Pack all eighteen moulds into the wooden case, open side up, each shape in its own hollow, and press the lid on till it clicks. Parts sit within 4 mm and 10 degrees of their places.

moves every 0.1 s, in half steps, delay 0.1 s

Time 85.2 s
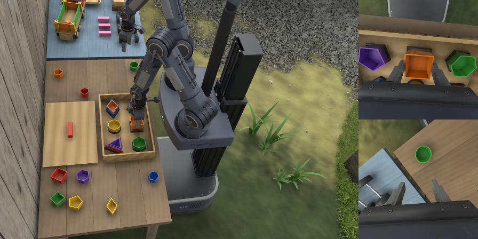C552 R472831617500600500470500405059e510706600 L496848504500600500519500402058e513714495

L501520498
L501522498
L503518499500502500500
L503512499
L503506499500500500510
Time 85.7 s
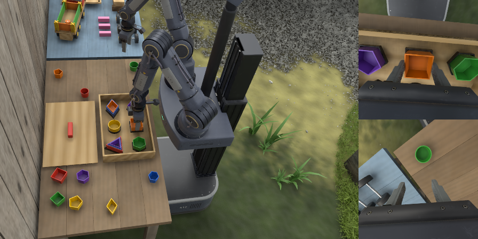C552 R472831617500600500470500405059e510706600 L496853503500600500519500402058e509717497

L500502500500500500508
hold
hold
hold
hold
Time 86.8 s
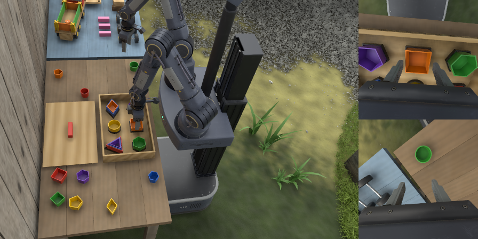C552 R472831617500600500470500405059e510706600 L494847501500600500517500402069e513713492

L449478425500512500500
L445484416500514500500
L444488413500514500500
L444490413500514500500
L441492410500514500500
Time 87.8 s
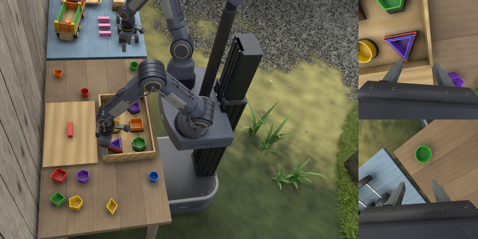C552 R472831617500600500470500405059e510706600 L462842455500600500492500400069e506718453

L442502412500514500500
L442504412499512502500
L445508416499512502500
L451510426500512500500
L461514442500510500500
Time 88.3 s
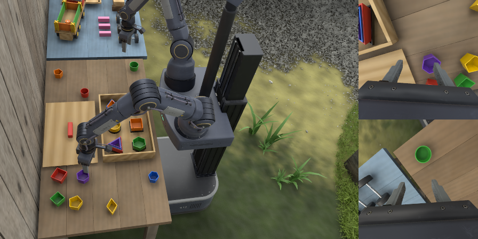C552 R472831617500600500470500405059e510706600 L448844434500600500481500402069e502727442

L474514461499506502500
L490508484
L498502495
hold
hold
hold
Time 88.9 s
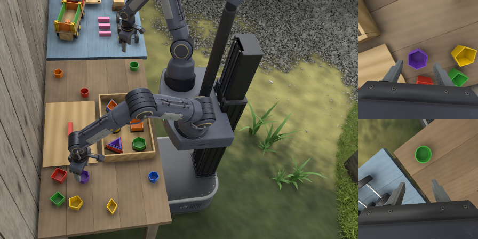C552 R472831617500600500470500405059e510706600 L443846427500600500477500403069e499733437

hold
L501498503
hold
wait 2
L502516501
L502530501
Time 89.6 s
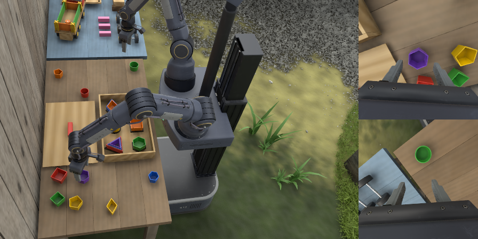C552 R472831617500600500470500405059e510706600 L443846428500600500477500403069e499734437

L503532499
L503526499500502500500
L503516499
L502510501
hold
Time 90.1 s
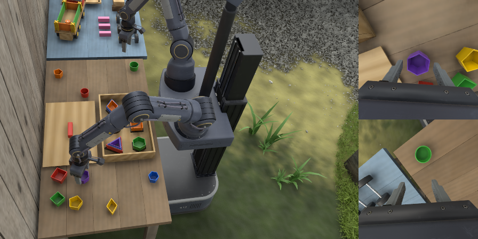C552 R472831617500600500470500405059e510706600 L443853428500600500476500403069e497738437

hold
L503498499500500500478
hold
hold
hold
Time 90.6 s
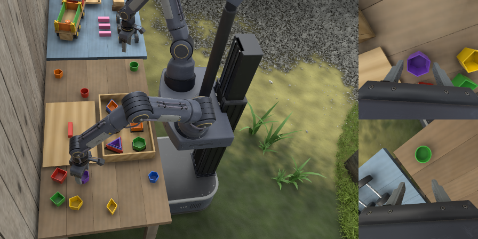C552 R472831617500600500470500405059e510706600 L443854428500600500476500403052e496738437

hold
hold
L502492501
L506468505
L515440511
L537430529
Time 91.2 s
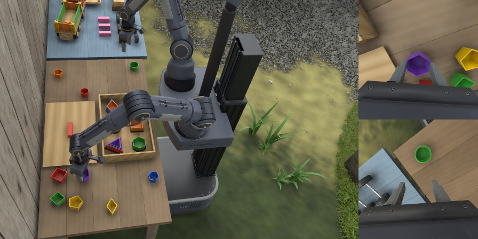C552 R472831616500600500470500405059e510706600 L444850428500600500476500403050e498736437

L561434549500502500500
L577450561500504500500
L583466567501504498500
L587478573501504498500
L588488571500504500500
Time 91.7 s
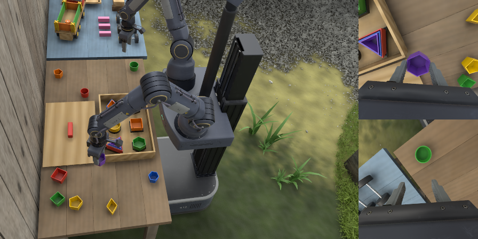C552 R472831617500600500470500405059e510706600 L462836443500600500474500404050e510718443

L588494571500504500500
L588498571501504498500
L588504571501504498500
L586510570
L586516570500504500500
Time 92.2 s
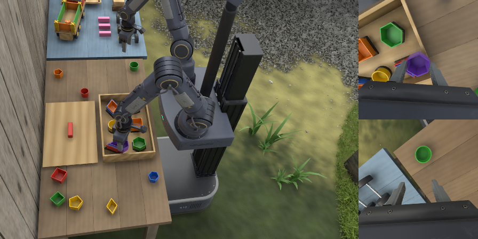C552 R472831617500600500470500405059e510706600 L485836463500600500470500405050e520708452

L576518563
L561522549
L539522530503502499500
L520514514
hold
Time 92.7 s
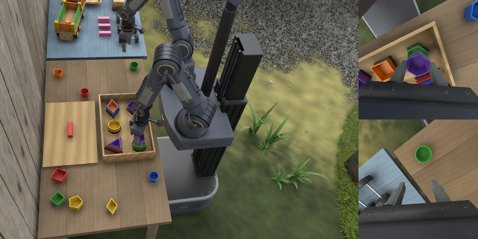C552 R472831617500600500470500405059e510706600 L501841476500600500468500405050e518706466

hold
hold
L501518498
L501538498499500502500
L501540498
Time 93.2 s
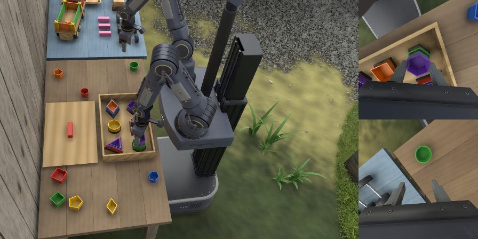C552 R472831617500600500470500405059e510706600 L501844476500600500468501405050e516708467

L503530499
L503520499
L501512498500500500510
L501504498500500500509
hold
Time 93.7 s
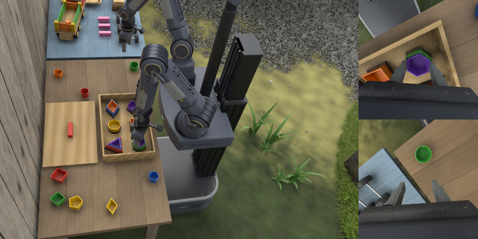C552 R472831617500600500470500405059e510706600 L501851475500600500468500405050e508714472

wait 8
L503500499
hold
hold
L495480493500500500509
L481462484
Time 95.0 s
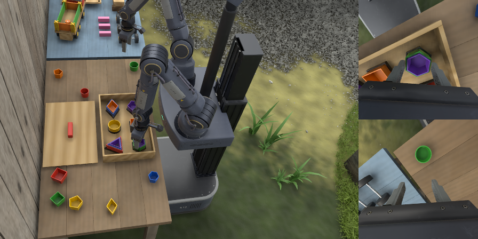C552 R472832617500600500470500405059e510706600 L501849475500600500468500405059e509713471

L452462470
L428472457500502500500
L414480448
L412484447
L412490447
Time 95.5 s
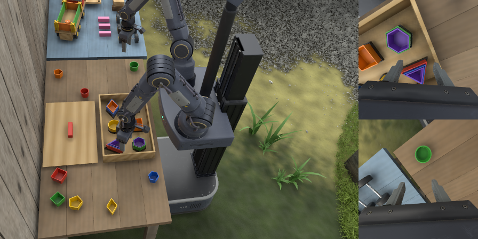C552 R472831617500600500470500405059e510706600 L484842465500600500467500406068e513711456

L412494447
L412496447
L410496446500502500500
L412498447
L412500447
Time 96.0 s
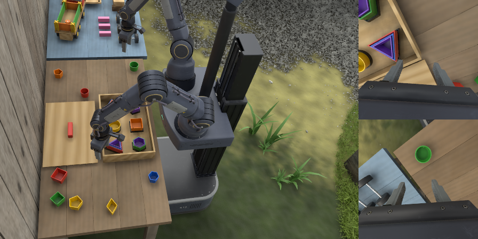C552 R472831617500600500470500405059e510706600 L457841449501600500466501406068e506721444

L412502447
L410504446
L409506445499502502500
L412506447
L414508448
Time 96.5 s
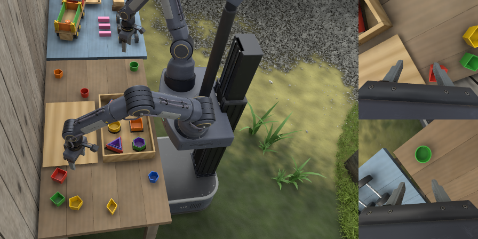C552 R472831617500600500470500405059e510706600 L435842437501600500465500406068e497733440

L421512451
L440516463
L462516477
L481508489
L495500496
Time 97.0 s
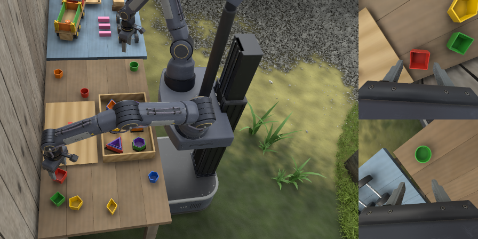C552 R472831617500600500470500405059e510706600 L418846427501600500465500406068e488753439

hold
hold
L500514500
L502530501
L503534499
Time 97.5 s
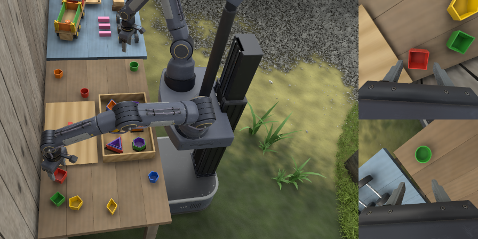C552 R472831617500600500470500405059e510706600 L418848427500600500465500406068e488754439

L503524499
L503516499
L503508499
hold
L502500501
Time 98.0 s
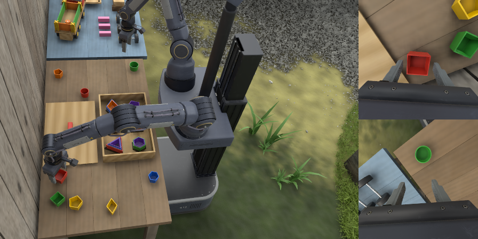C552 R472831617500600500470500405059e510706600 L418854427500600500465500406068e486758439

L502498501499500502479
hold
hold
hold
hold
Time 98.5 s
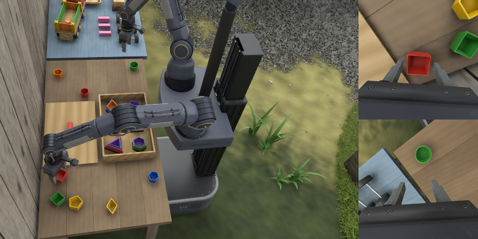C552 R472831617500600500470500405059e510706600 L418854427500600499465499406064e487758439

hold
L502494501
L508472506
L521448517500496500500
L541440540500492500500
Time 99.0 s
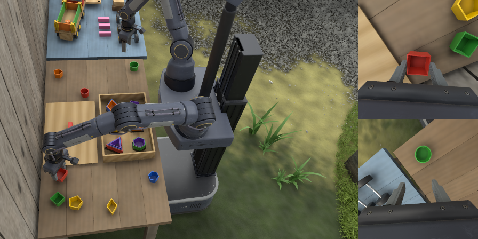C552 R472831616500600500470500405059e510706600 L419850428499600499466499406050e487756439

L560448560501488498500
L571460569501486498500
L577468575500486500500
L579476576500486500500
L579480576501484498500
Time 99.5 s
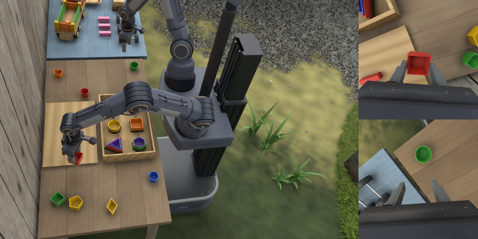C552 R472831617500600500470500405059e510706600 L436839444499600499477499403050e496732444

L579486576501484498500
L579488576501484498500
L579490576500484500500
L577494575502486501500
L579496576503486499500
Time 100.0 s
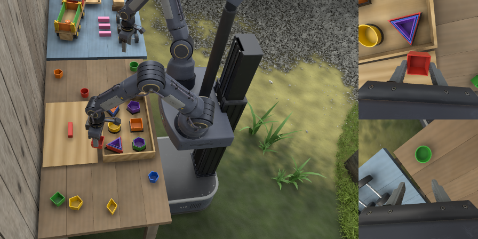C552 R472831617500600500470500405059e510706600 L457836465499600499492499400050e506718455

L581498576501484498500
L577500575500484500500
L579502576500484500500
L577504575501484498500
L579508576501484498500
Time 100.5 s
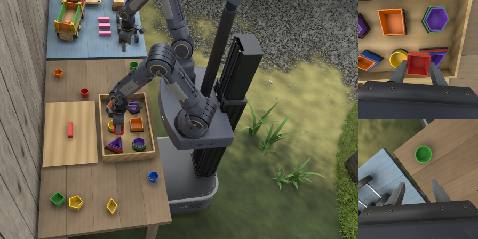C552 R472831617500600500470500405059e510706600 L478836486500600500507500400050e513710468

L575514571500486500500
L567518563500488500500
L551520547500490500500
L533522529502494501500
L516514512
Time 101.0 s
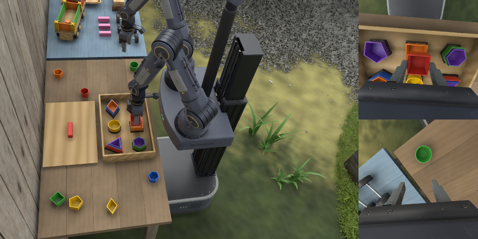C552 R472831617500600500470500405059e510706600 L495840502499600499518499402050e518708487

L505504503
L503500499501500498500
L501498498
hold
L501502498
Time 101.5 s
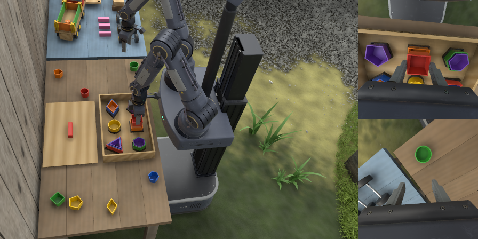C552 R472831617500600500470500405059e510706600 L496842503500600500519500402050e517709488

L503518499
L501534498
L500536500
L500530500
L501518498
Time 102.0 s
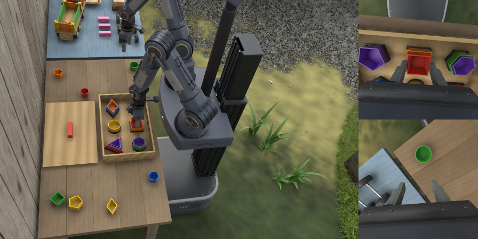C552 R472831617500600500470500405059e510706600 L495849503500600500519500402050e512713492

L503510499499500502510
L503504499499500502509
L503500499
hold
hold
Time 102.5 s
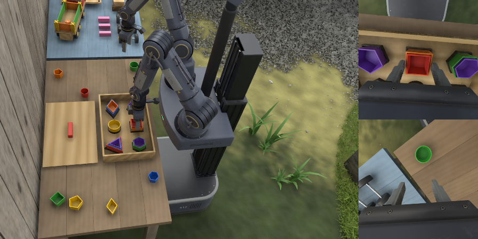C552 R472831617500600500470500405059e510706600 L495851503500600499519499402059e510716494

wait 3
L496480489502500501512
L490464475
L477464447500504500500
L465472421500508500500
L455480408500508500500
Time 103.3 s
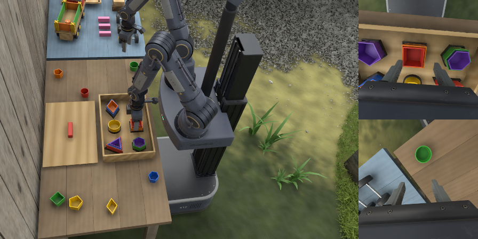C552 R472831617500600500470500405059e510706600 L493845498499600500518500402071e512712486

L453486404500508500500
L455490408500508500500
L453490404500508500500
L454494407500506500500
L455496405497506501500
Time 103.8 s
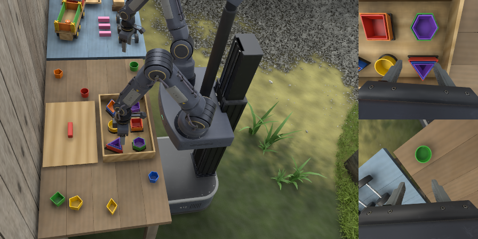C552 R472831617500600500470500405059e510706600 L480841473500600501510501400071e511712462

L454496407497508501500
L455496405500508500500
L453500404500508500500
L454500407499508502500
L454500407499508502500
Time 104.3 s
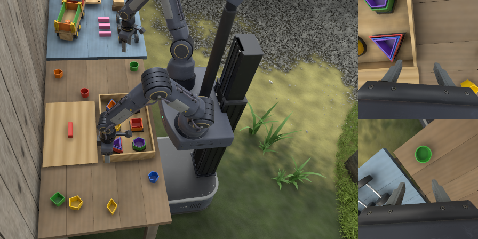C552 R472831617500600500470500405059e510706600 L465841445500600500502500400071e510719442

L455502405500508500500
L455504405500508500500
L454504407499508502500
L454504407499506502500
L454506407499506502500
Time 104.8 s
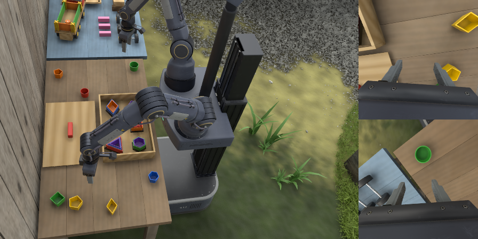C552 R472831617500600500470500405059e510706600 L452842419500600500494500400071e507730430

L456510410500508500500
L460512417500508500500
L470514437
L480514459499502502500
L489508481499502502500
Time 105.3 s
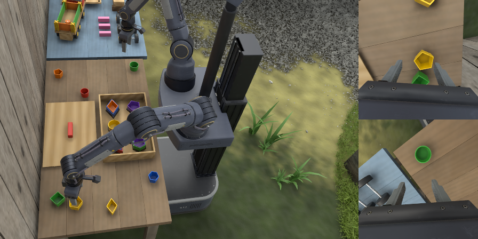C552 R472831616500600500470500405059e510706600 L443845399501600501489501401071e503742423

L498502495
hold
hold
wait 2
L501498503
hold
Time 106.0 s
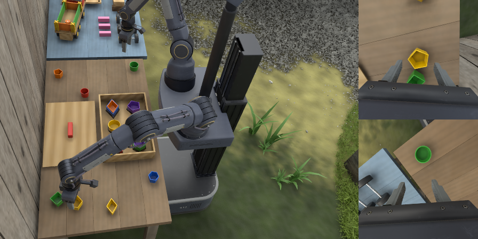C552 R472831616500600500470500405059e510706600 L441846397500600500488500401071e502745422

hold
hold
L502514501
L502530501
L502532501
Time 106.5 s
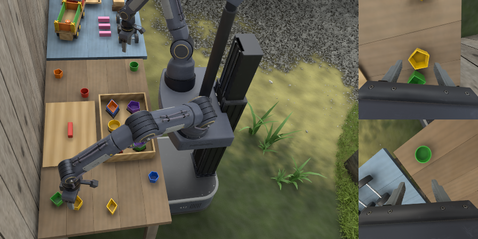C552 R472831616500600500470500405059e510706600 L441849397500600500488500401071e501747422

L502524501
L502516501
L503508499
L503502499
L502500501
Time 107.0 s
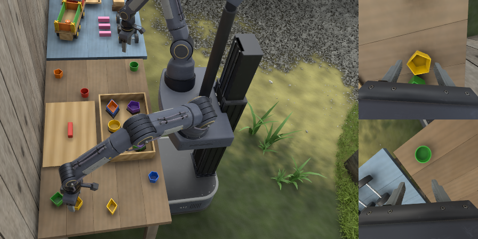C552 R472831616500600500470500405059e510706600 L441854397500600500488500401071e500749422

hold
L500498500500500500479
hold
hold
hold
hold
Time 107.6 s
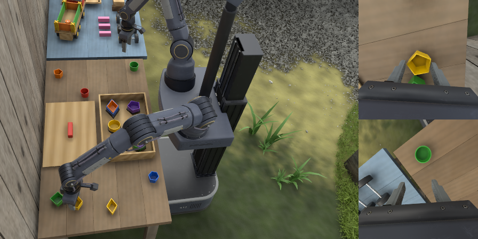C552 R472831616500600500470500405059e510706600 L441854397500600500488500401053e500749422

hold
L504484506
L507460517500498500500
L517444539500494500500
L525446568500492500500
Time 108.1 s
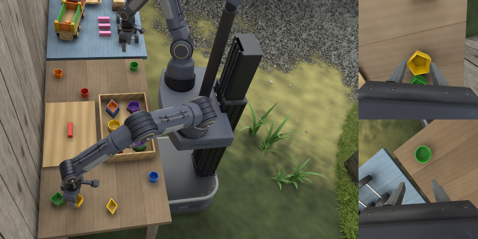C552 R472831616500600500470500405059e510706600 L442848400500600500490500401053e501746423

L533454589500490500500
L537466595500488500500
L537474598500486500500
L537478598500486500500
L538480600500486500500
